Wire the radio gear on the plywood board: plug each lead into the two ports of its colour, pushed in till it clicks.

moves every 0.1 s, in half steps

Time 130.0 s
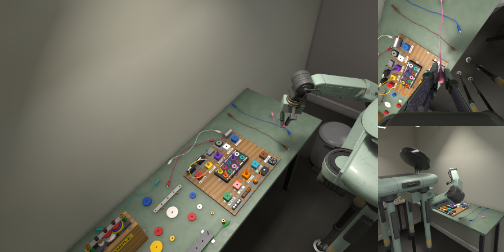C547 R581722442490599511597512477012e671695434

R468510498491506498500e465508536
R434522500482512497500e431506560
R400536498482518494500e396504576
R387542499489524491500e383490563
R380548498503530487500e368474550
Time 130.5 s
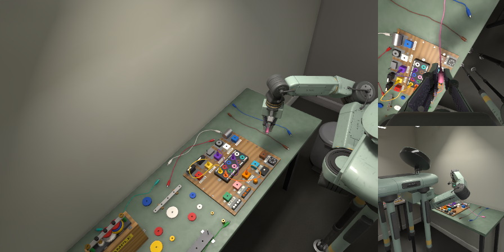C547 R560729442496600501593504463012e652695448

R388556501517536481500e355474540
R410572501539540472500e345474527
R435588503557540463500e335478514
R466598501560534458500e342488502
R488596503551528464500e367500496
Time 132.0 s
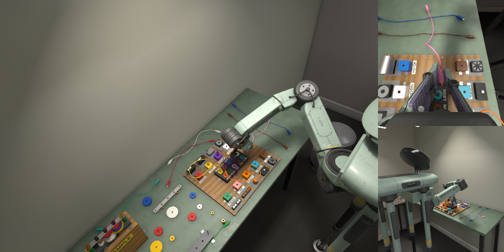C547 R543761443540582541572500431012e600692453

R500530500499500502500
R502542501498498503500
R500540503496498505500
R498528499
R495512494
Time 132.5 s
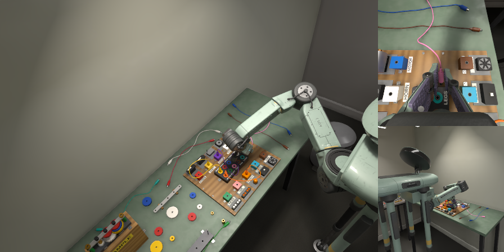C547 R543770443538584540573500431012e600696455

R492496491499500502500
R492488491496500505500
R491488493492500507500
R491490493490500510500
R492492491489500511500
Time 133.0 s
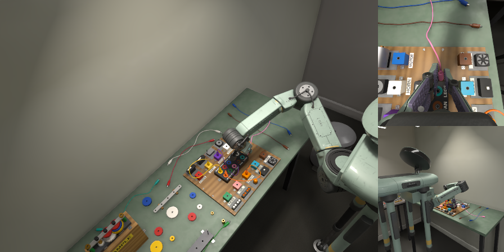C547 R541767441533587535572500431012e601696456

R493496492487500513500
R495498494486500512500
R495498496486500512500
R497498498490500510500
hold
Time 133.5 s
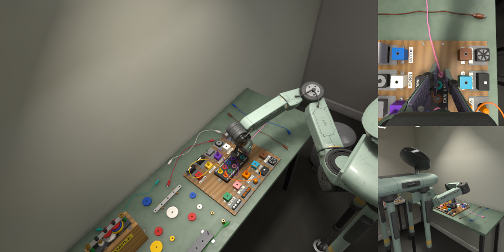C547 R540767440525593526572500431012e608698458

R500498500
R502494501
R502474501500500500494
R502444501500500500494
R494414495500500500494
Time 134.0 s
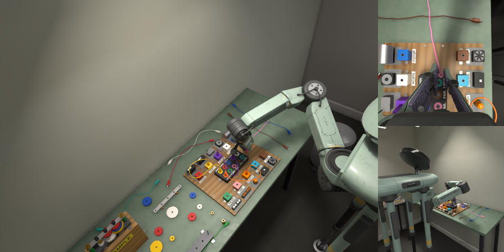C547 R540759440525593526573500431012e609696457

R481394483
R455410460
R425454434500500500500
R417506428
R433556443
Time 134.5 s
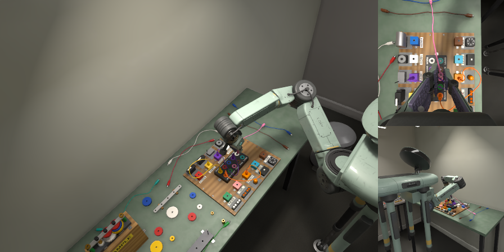C547 R526747427525593526572500431011e595688450

R463578469499500502500
R485578486
R497554498
R502524501
hold
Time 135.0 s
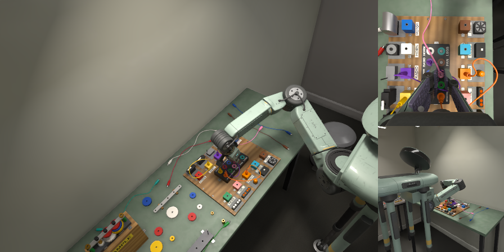C547 R523760424524594526573500431011e587695451

hold
R500500500
hold
hold
R498508499509502492500
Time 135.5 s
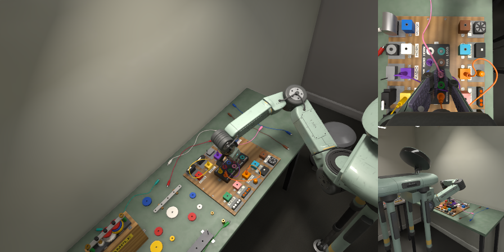C547 R523760424524593526572500431011e587695451

R495516496518502483500
R496522495514500485500
R500522497
R502518501
R500512500
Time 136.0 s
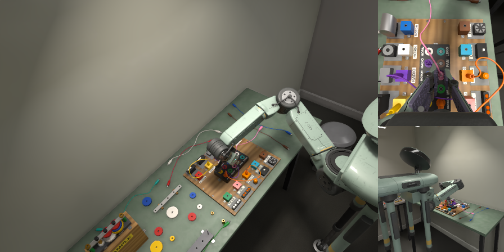C547 R522765424532589533572500431011e580695449

R498512499
R500516500500500500500
R499516502
R502516501
R500520503
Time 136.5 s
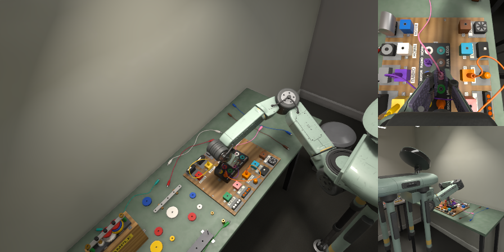C547 R522766423532589533572500431011e579696449

R502524504
R502526504
R502530504
hold
R502522504
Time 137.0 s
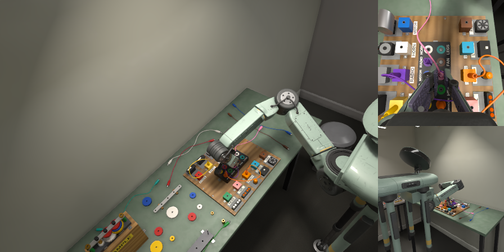C547 R522768423532589533572500431011e579697449

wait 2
R502512501
R500504500498500499510
R500504500498500499506
R500502500
hold
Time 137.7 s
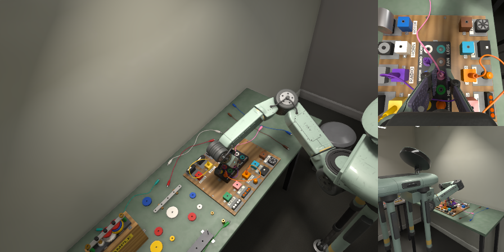C547 R522768423532589533572500431017e579697449

R500494500
R500466500499502502500
R500430500499510502506
R500396500498536506500
R504382501494562508500
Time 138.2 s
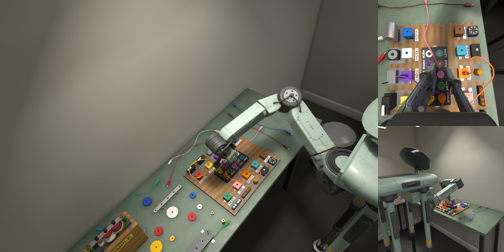C547 R522755423534590529564500423023e582691447

R518388519494578511500e544474501
R537402541494586511500e566486516
R557440564496588512500e591490523
R567472577499590512500e607512535
R570494579501588511500e612520531
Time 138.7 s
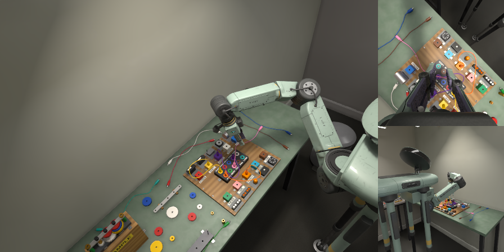C547 R532735435533594499495500400023e601687451

R569500581503588512500
R568500578506588512500e613514511
R570500579507590511500e609520506
R566502579508586509500e600508492
R566502581511588509500e597510486
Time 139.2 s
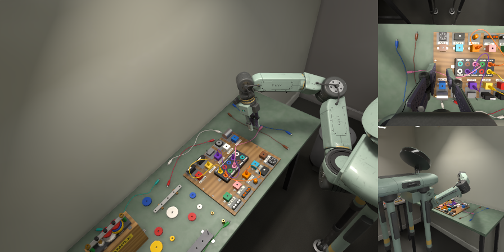C547 R550735455515598483426500433023e629691453

R566500581514588505500e589516486
R568502583512588504500e580508478
R571508585513588503500e572504475
R569520581514588501500e565516482
R559552571515588497500e555524487
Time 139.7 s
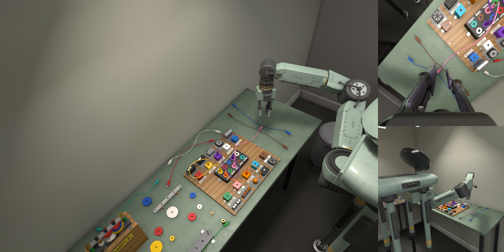C547 R567737477499599490400500506023e650694448

R544586554514584495500e546544500
R525604530512576494500e532544504
R510608510509566495500
R500588500505542496500
R498564499504518498500
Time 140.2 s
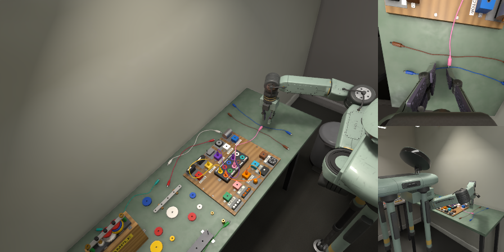C547 R573760484500600499421500562023e657703449

R500536500
hold
hold
hold
hold
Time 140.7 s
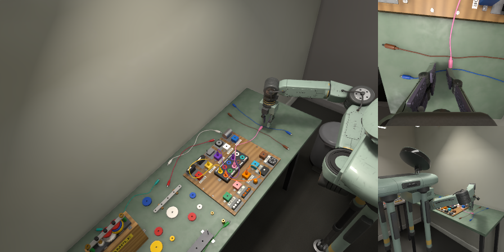C547 R574765484500600500423500563023e657704449

R479514507500502500497
R463530512499504502497
R460548512
R470556510500502500500
R484552505
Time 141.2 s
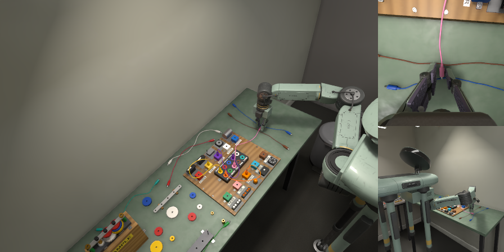C547 R566775486500600500424500565020e651708454

R493540502
R500520500
hold
hold
R500500500500500500489
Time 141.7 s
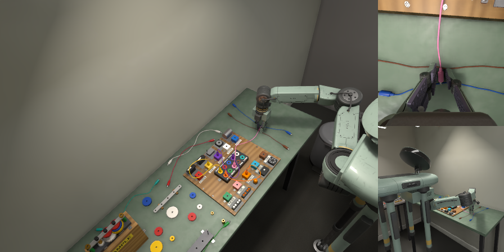C547 R566779486500600500424500565020e650710455

hold
hold
hold
hold
hold
R500464500500496500500
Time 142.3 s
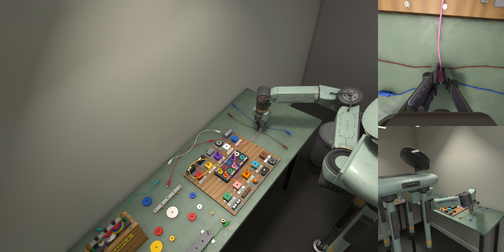C547 R566778486500600500424500565012e650710455

R500424500500488500500
R500388500500470500500
R500374500500452500500e493462489
R500360500500438500500e487462490
R496368495500432500500e481466492
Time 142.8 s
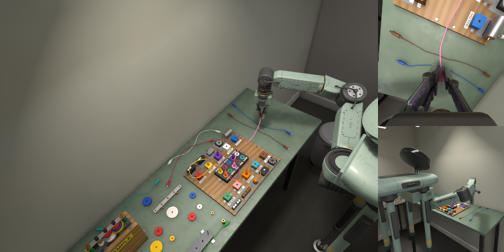C547 R566748486500600500406500533012e649701452

R481396465500426500500
R461430429500420500500
R446464397501416498500
R438488384498416499500
R434500376498414499500
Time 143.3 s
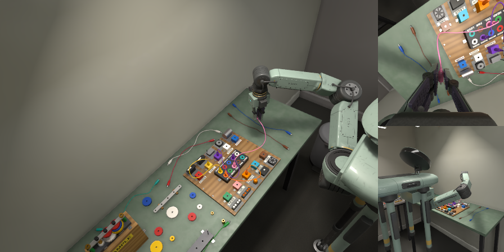C547 R554735465500600500407500463012e642697453

R434502376498412499500
R433500375497410498500
R434500376494410495500
R436502377488412486500e377508519
R439502377487414475500
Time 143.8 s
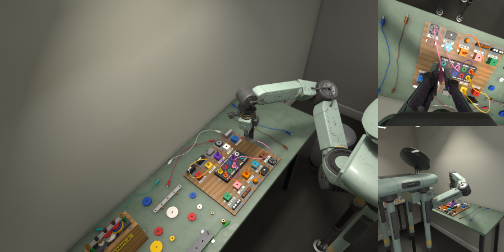C547 R538735433509600497462501407012e621698458

R437500378489416466500
R439500379494418465500
R436500377500418464500e330460432
R438504381504420465500e351436402
R443528390509424469500e366446392
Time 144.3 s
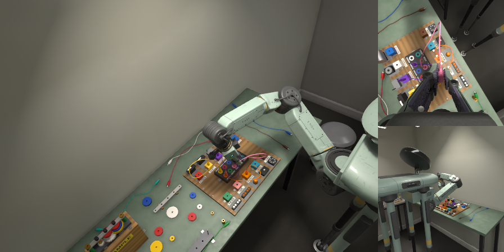C547 R522735402538592514534500406012e578690445

R449558405512430474500e380478400
R467590441513440480500e406514435
R484606475512452484500
R496598495507466491500
R498572499504480495500
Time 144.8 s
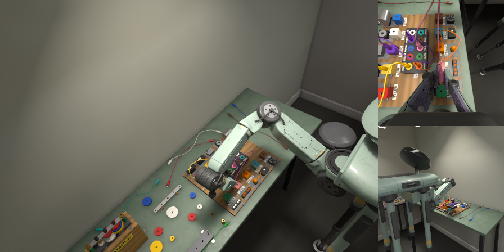C547 R516757391540582540571499429012e556694430

R500538500
hold
hold
R500500500
hold
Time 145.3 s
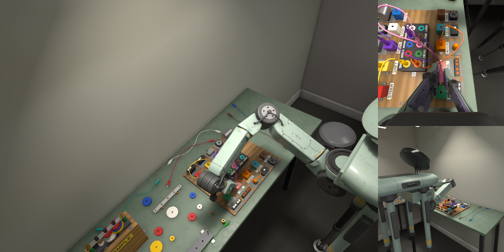C547 R516761391540582541572500431012e554696430

R500510500
R500528500499500502500
R500540500
R499542502499500504500
R498530499
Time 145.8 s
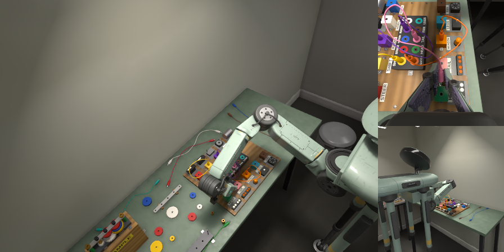C547 R516768391538583540572501431012e553699431

R495514494
R492498491497500500500
R490488490495500504500
R492486491492500507500
R490488490491500511500
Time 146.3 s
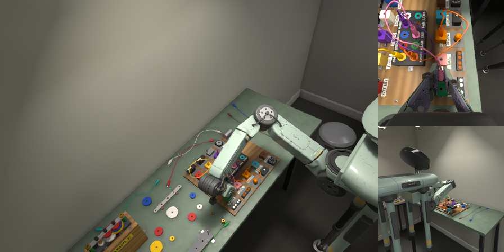C547 R514767389536586537572500431012e553700431

R491492493489500511500
R491494493487500513500
R495496494487500513500
R496498495487500513500
R497498498490500510500
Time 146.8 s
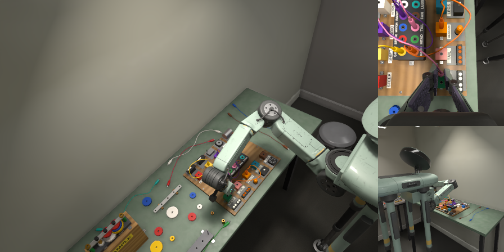C547 R513766388526593528572501431012e558699435

R497500498494500505500
R498498499
R502494501
R503478502500500500494
R503450502500500500494
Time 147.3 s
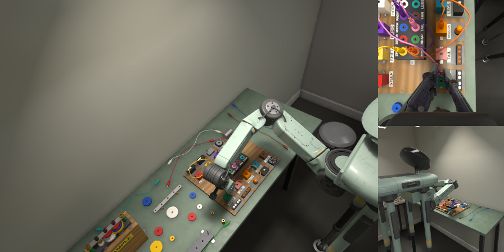C547 R513763388524593526572500431012e560698437

R508428509500500500494
R525418527
R541444542500500500500
R548494550
R541536542
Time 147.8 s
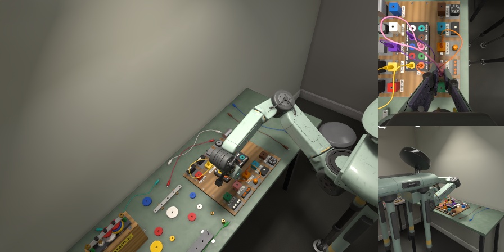C547 R521752396524594526572501431011e571692441

R520556523498500499500
R505548506
R500526500
hold
hold
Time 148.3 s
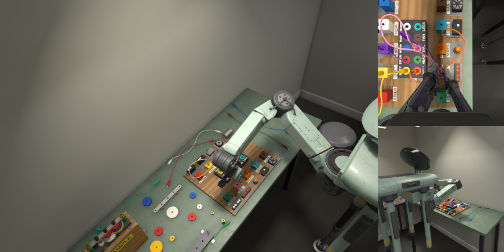C547 R523760398524594525572500431011e573696445

hold
hold
R498508496508500493500
R495516494511500489500
R495522494510500490500
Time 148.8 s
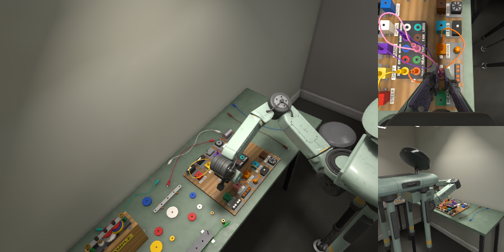C547 R522762397529591530572500431011e569696443

R498522499
R502516501
R500512500
R500510500
R500512500
